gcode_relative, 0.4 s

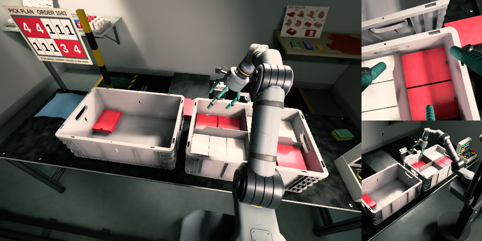R 676 116 290, 0 41 -91, 87 46 20, 128. Base. Head 10 49. Camera 17 181 873, 65 12 -75, 17 -98 0

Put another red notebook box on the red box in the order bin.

M100 (base) 1.1 -18.3 0.0
